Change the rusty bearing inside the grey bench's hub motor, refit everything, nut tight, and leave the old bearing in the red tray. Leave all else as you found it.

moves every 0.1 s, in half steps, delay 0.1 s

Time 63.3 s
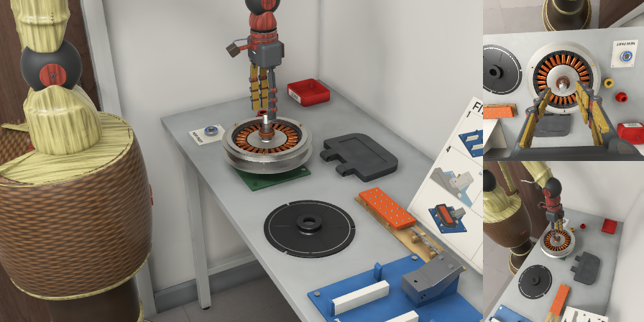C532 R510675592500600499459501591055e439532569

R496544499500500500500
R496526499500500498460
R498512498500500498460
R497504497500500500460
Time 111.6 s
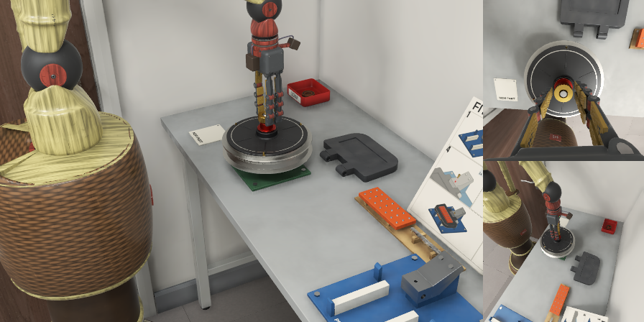C532 R510677592500600500551501414050e440532569

hold
R498496498
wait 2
R500498498500468500500
R499498496500434500500
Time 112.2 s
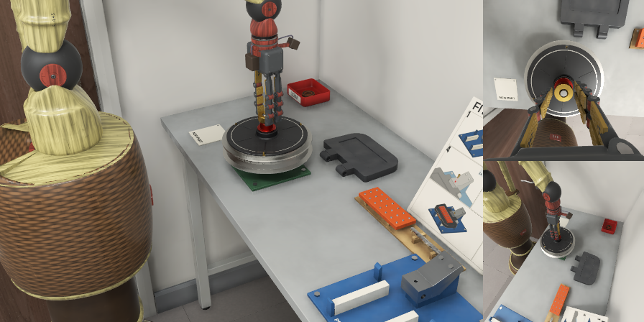C532 R510677592500600500551501414050e440532569

R497496497500412500500
R498496498500400500500
R498496498502394500500
R498498498502392500500
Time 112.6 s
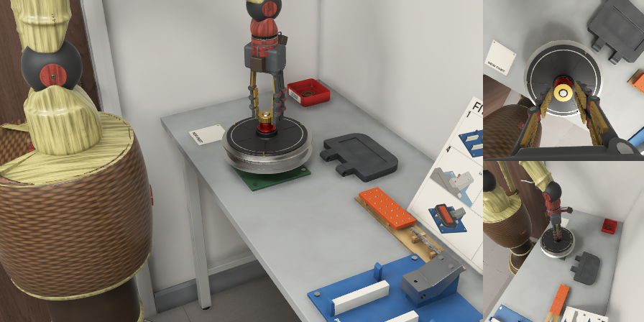C532 R510676592500600500591500459050e440532569

R497498497500392500500
R499496496500392500500
R500496498500392500500
R500496498500392500500
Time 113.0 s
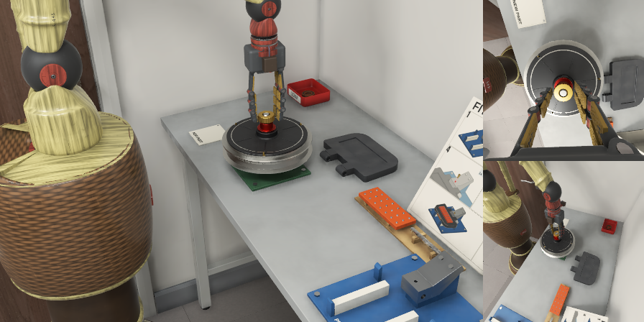C532 R510677592500600500592500538050e440532569

R498498498500392500500
R497498497500392502500
R497498497500392502500
R500496498502394500500
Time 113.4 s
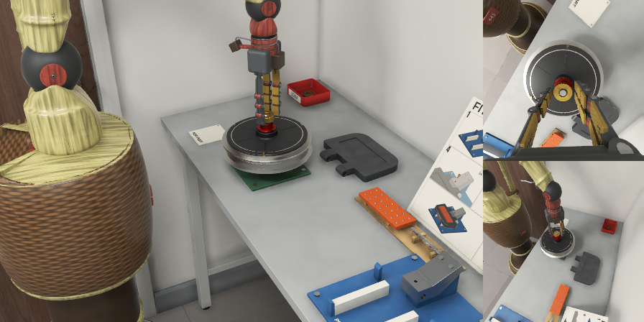C532 R510677592500600499535501594050e440532569

R500496498502394500500
R497496497500392500500
R498498498500392500500
R500498498500392500500
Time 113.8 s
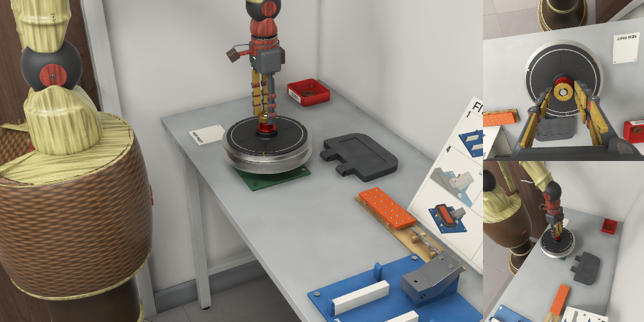C532 R510676592500600499457501590050e440532569

R500496498502392500500
R499496496502392500500
R497496497500392500500
R498498498500392500500
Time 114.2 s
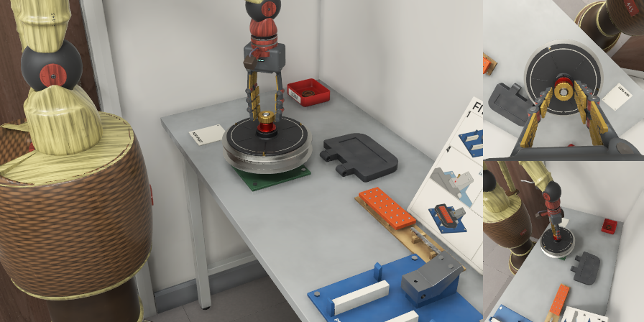C532 R510677592500600500405500530050e439532569

R498498498500392500500
R500498498500392500500
R500496498502392500500
R498496498502394500500
